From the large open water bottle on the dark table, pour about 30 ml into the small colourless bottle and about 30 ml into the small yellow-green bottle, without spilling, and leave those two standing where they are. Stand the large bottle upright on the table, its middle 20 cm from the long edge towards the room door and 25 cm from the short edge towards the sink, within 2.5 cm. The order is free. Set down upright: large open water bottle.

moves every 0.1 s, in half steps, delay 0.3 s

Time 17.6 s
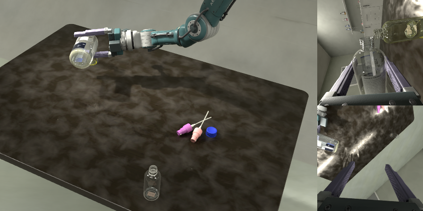C539 R464596485500590456533458415080e471566561 L442663527401512493512599498067e539627502

L500504500513500498500
L500504500511500499500
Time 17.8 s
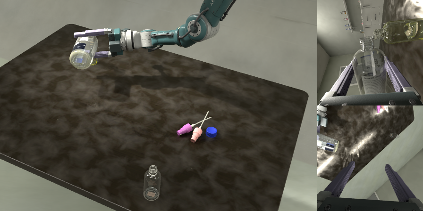C539 R464596485500590456533458415080e471566561 L442664527401513494513599502067e538627502

L500502500506500499500
hold
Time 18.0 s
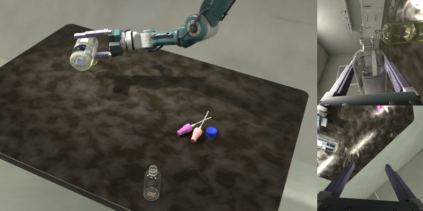C539 R464596485500590456533458415080e471566561 L442664527401513494513599506067e539627501

hold
hold
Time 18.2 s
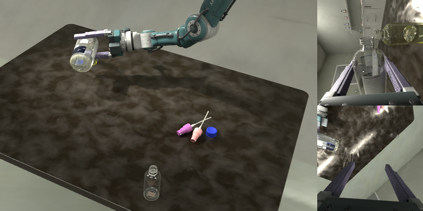C539 R464596485500590456533458415080e471566561 L442664527401514495513599509067e539627501

hold
hold
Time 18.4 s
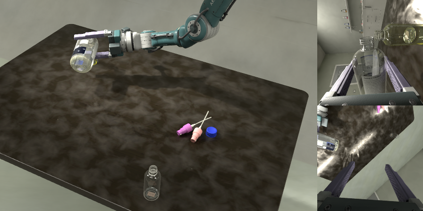C539 R464596485500590456533458415080e471566561 L442665527401514495513599510067e539627501

hold
hold
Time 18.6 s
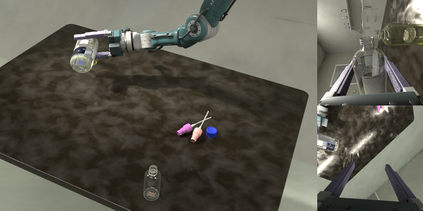C539 R464596485500590456533458415080e471566561 L442665527401514495514599509067e539627501

hold
L500496500504500500500
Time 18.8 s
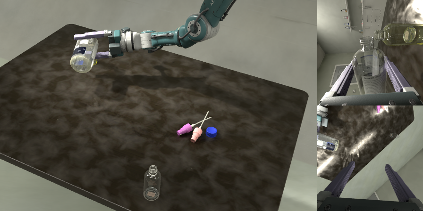C539 R464596485500590456533458415080e471566561 L442665527401514495514599509067e539627501

L502490499509498500500
L509480495518496500500
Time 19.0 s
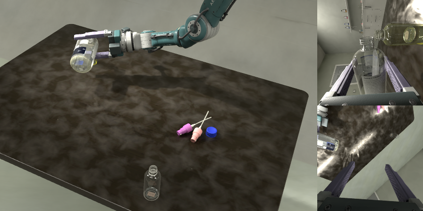C539 R464596485500590456533458415080e471566561 L442665527401514495514599509067e539627501

L517470489524494499500
L531458473531488500500e554514474
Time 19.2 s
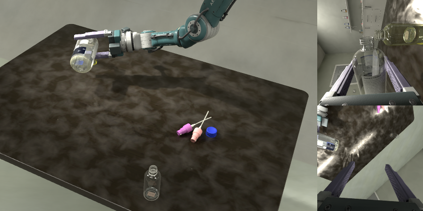C539 R464596485500590456533458415080e471566561 L442664527401514495513598511067e539627501

L545452457534482501500
L559450440533476503500
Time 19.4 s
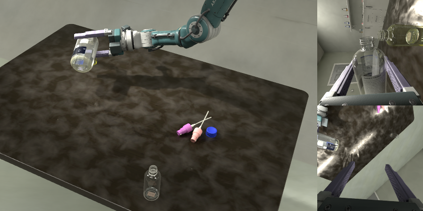C539 R464596485500590456533458415080e471566561 L443662526401515494514598517067e543628500

L569452429531470504500
L575456419525466505500
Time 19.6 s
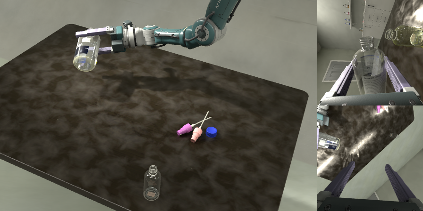C539 R464596485500590456533458415080e471566561 L446658524402516492513595528067e549629497

L578460411523464506500
L580466405519462506500
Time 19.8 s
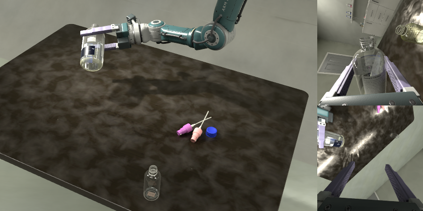C539 R464596485500590456533458415080e471566561 L452654518402517486510592539067e556630495

L580468401517460507500
L581472400513458507500e558486486
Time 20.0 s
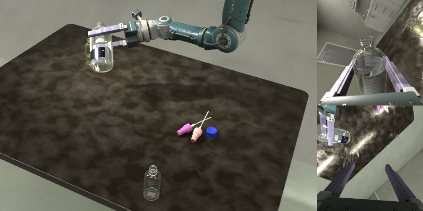C539 R464596485500590456533458415080e471566561 L459650510404518477505588547067e564630494

L579476399511458508500
L579480395511456508500
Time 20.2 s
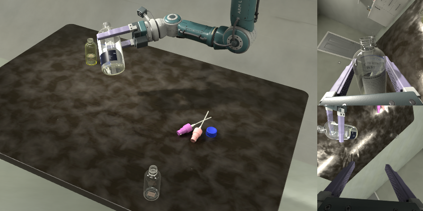C539 R464596485500590456533458415080e471566561 L466647501407518467497585553067e571629493

L576484394509456509500
L574488395506456508500
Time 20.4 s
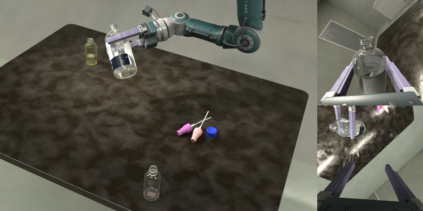C539 R464596485500590456533458415080e471566561 L474645492412518456489582556067e576627491

L573490393505456506500
L571492392504456507500
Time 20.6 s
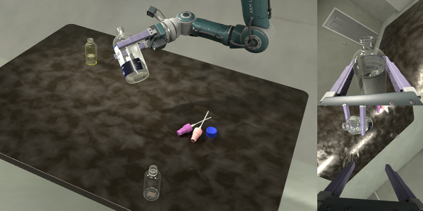C539 R464596485500590456533458415080e471566561 L481643483418518445480580557067e580625490

L569496393504456507500
L567500394503454505500e507494492
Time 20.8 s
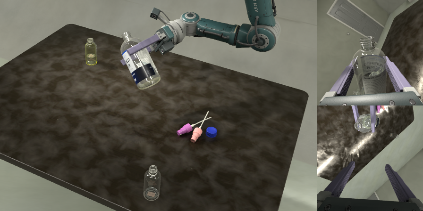C539 R464596485500590456533458415080e471566561 L488642473426518435470578555067e584624490

L565502395503454505500
L562504392502454504500
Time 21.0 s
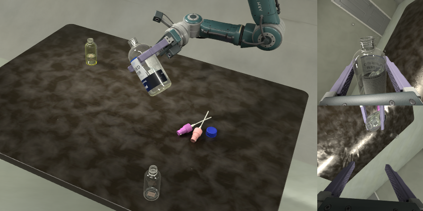C539 R464596485500590456533458415080e471566561 L494642463435518426461576552067e586623489

L560506393500456504500
L556510395499456503500
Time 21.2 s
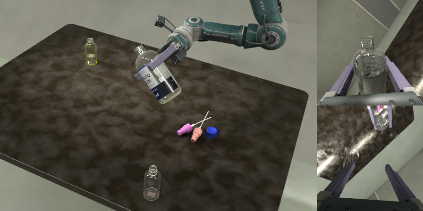C539 R464596485500590456533458415080e471566561 L502642451449518416451574546067e586622488

L554514394501456502500
L551516393501454502500
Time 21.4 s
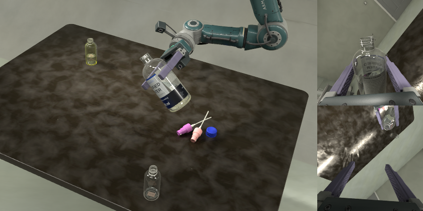C539 R464596485500590456533458415080e471566561 L508643441461518410444574539067e585622487

L547518395500456500500e452518477
L543524395499454498500e443518471
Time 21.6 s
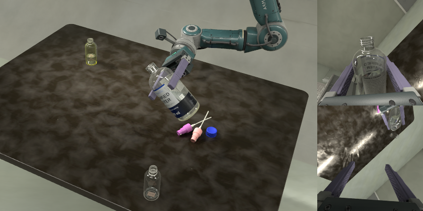C539 R464596485500590456533458415080e471566561 L511643434470517406440573533067e583623487

L540528394500456496500
L537532396501456493500
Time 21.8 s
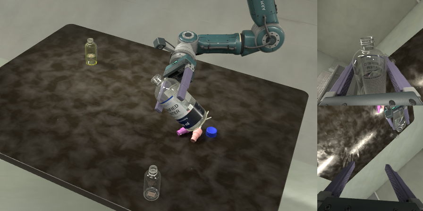C539 R464596485500590456533458415080e471566561 L516645424483517403436573524067e580625485

L535536401502458490500
L527536421504466487500
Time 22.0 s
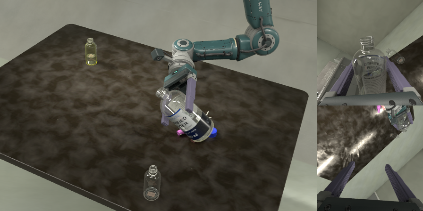C539 R464596485500590456533458415080e471566561 L520647414497517402433573514067e574627482

L518532443503476485500
L510524468503486485500
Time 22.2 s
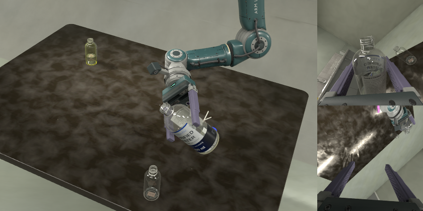C539 R464596485499590456533458415080e471566561 L524651402515517403434575503067e566627479

L506514486503494489500
L503506496504498494500
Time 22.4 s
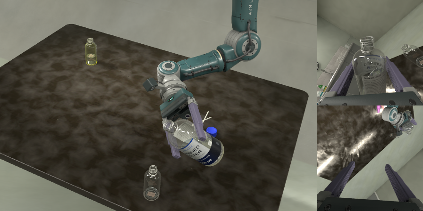C539 R464596485499590456533458415080e471566561 L526654397523517404437577499067e560627476

hold
hold
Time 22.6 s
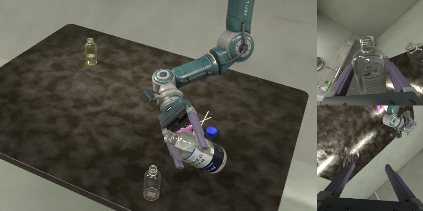C539 R464596485499590456533458415080e471566561 L527656395527517405440580497067e557627475

hold
L497502499503500492500
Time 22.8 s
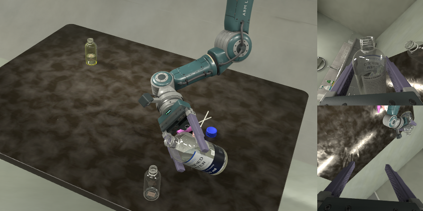C539 R464596485500590456533458415080e471566561 L527656395528517406442581498067e557627475

L497504499504500487500
L497506499506500477500
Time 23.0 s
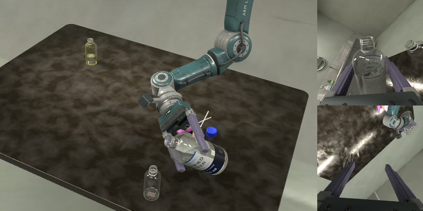C539 R464596485500590456533458415080e471566561 L527656395528517406442581498067e557627475

L498508501508500471500
L497510499508500467500
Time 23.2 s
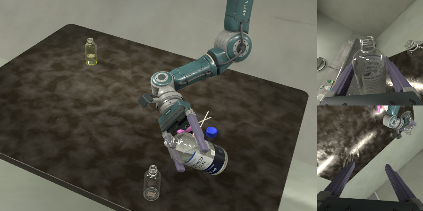C539 R464596485500590456533458415080e471566561 L527657395528517406444583498067e556627475

L496512500509500469500
L495514498509500469500
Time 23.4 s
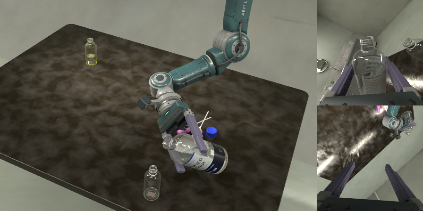C539 R464596485500590456533458415080e471566561 L527657395530517406450587500067e555627475

L493516499510500468500
L493516499510500470500
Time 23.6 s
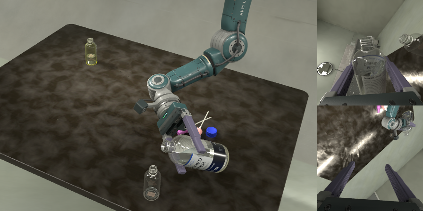C539 R464596485500590456533458415080e471566561 L527658395531516406459591502067e552626474

L493514499507500474500
L496512500505500479500
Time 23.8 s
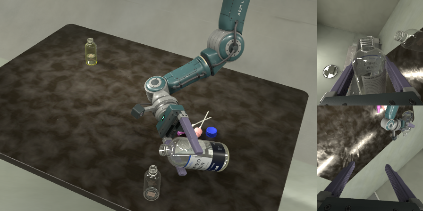C539 R464596485500590456533458415080e471566561 L526660394534515407471596506067e550626474

L496510500505500484500
L497506499503500489500
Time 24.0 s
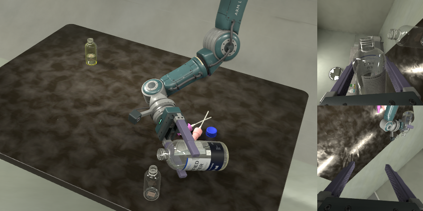C539 R464596485499590456533458415080e471566561 L526661394535515407478597508067e547625473

L496504497503500492500
hold
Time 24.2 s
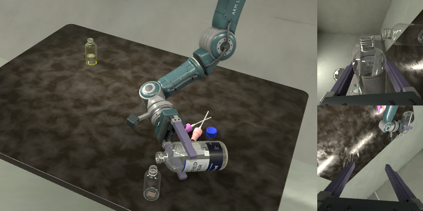C539 R464596485500590456533458415080e471566561 L525663395536514408486599509067e545625473

hold
L500500500
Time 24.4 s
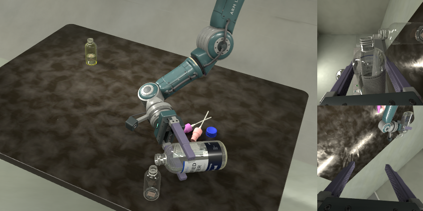C539 R464596485500590456533458415080e471566561 L525663394536514408488599510067e544625473

hold
hold
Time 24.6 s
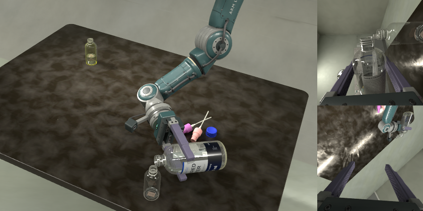C539 R464596485500590456533458415080e471566561 L525663394536514408489599510067e543624473

hold
hold
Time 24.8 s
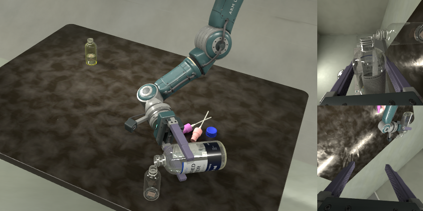C539 R464596485500590456533458415080e471566561 L525663394536514408489599510067e543624473

hold
hold
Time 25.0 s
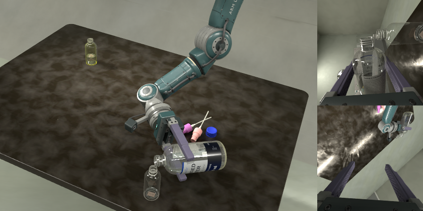C539 R464596485500590456533458415080e471566561 L525663394536514408489599511067e543624473

hold
hold
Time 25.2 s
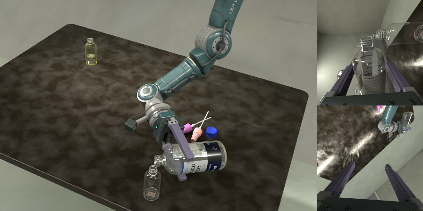C539 R464596485500590456533458415080e471566561 L525663394536514408489599511067e543624473

hold
hold
